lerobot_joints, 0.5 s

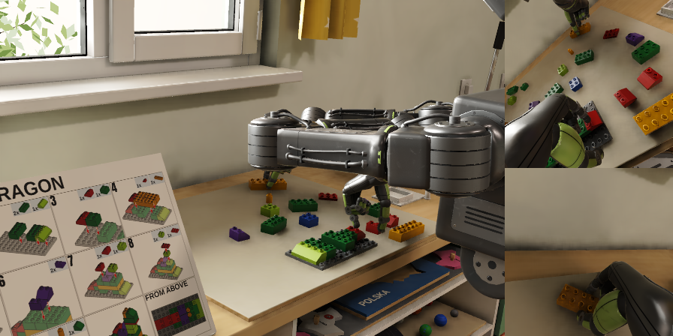R joints 76 15 -80 46 44 -56 83, 737 -144 30, 19 28 -94, 83 -56 0, 16, tips 15 25 124, 16 66 126, 6 45 63, -10 42 56, -22 41 51. L joints 83 11 -93 121 55 -99 110, 342 -36 58, -16 -1 -99, -99 -2 16, 29, tips 15 -16 124, 15 -77 125, 6 -43 74, -10 -41 64, -22 -40 58. Torso joints 297. Base. Camera -398 1085 558, 67 -69 -28, -70 -71 6
{"right_j1.pos": 75.9, "right_j2.pos": 14.6, "right_j3.pos": -80.2, "right_j4.pos": 45.6, "right_j5.pos": 44.4, "right_j6.pos": -55.6, "right_j7.pos": 82.6, "right_grip.pos": 16, "right_thumb_x.pos": 15.0, "right_thumb_y.pos": 24.9, "right_thumb_z.pos": 124.4, "right_index_x.pos": 15.6, "right_index_y.pos": 65.9, "right_index_z.pos": 125.6, "right_middle_x.pos": 6.2, "right_middle_y.pos": 45.1, "right_middle_z.pos": 62.8, "right_ring_x.pos": -9.9, "right_ring_y.pos": 42.1, "right_ring_z.pos": 56.2, "right_little_x.pos": -21.7, "right_little_y.pos": 41.2, "right_little_z.pos": 50.8, "left_j1.pos": 82.9, "left_j2.pos": 10.9, "left_j3.pos": -93.5, "left_j4.pos": 121.2, "left_j5.pos": 55.5, "left_j6.pos": -99.4, "left_j7.pos": 109.9, "left_grip.pos": 30, "left_thumb_x.pos": 15.2, "left_thumb_y.pos": -16.3, "left_thumb_z.pos": 123.8, "left_index_x.pos": 15.0, "left_index_y.pos": -77.3, "left_index_z.pos": 125.3, "left_middle_x.pos": 6.5, "left_middle_y.pos": -43.5, "left_middle_z.pos": 73.6, "left_ring_x.pos": -10.3, "left_ring_y.pos": -41.1, "left_ring_z.pos": 64.1, "left_little_x.pos": -22.0, "left_little_y.pos": -39.9, "left_little_z.pos": 57.9, "t1.pos": 296.8, "forward.pos": 0.0, "left.pos": 0.0, "turn_left.pos": 0.0}

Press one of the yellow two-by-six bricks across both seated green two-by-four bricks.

{"right_j1.pos": 75.9, "right_j2.pos": 14.3, "right_j3.pos": -80.2, "right_j4.pos": 44.9, "right_j5.pos": 44.6, "right_j6.pos": -55.4, "right_j7.pos": 82.2, "right_grip.pos": 1, "right_thumb_x.pos": 16.4, "right_thumb_y.pos": 42.0, "right_thumb_z.pos": 119.4, "right_index_x.pos": 18.0, "right_index_y.pos": 48.6, "right_index_z.pos": 119.6, "right_middle_x.pos": 6.2, "right_middle_y.pos": 45.2, "right_middle_z.pos": 62.7, "right_ring_x.pos": -10.4, "right_ring_y.pos": 41.5, "right_ring_z.pos": 56.9, "right_little_x.pos": -21.4, "right_little_y.pos": 41.2, "right_little_z.pos": 50.6, "left_j1.pos": 80.9, "left_j2.pos": 11.1, "left_j3.pos": -96.0, "left_j4.pos": 120.1, "left_j5.pos": 52.5, "left_j6.pos": -97.4, "left_j7.pos": 109.8, "left_grip.pos": 30, "left_thumb_x.pos": 15.2, "left_thumb_y.pos": -16.4, "left_thumb_z.pos": 123.9, "left_index_x.pos": 15.0, "left_index_y.pos": -77.8, "left_index_z.pos": 125.3, "left_middle_x.pos": 6.5, "left_middle_y.pos": -43.5, "left_middle_z.pos": 73.4, "left_ring_x.pos": -10.3, "left_ring_y.pos": -40.2, "left_ring_z.pos": 65.3, "left_little_x.pos": -21.0, "left_little_y.pos": -39.8, "left_little_z.pos": 59.1, "t1.pos": 296.5, "forward.pos": 0.0, "left.pos": 0.0, "turn_left.pos": 0.0}
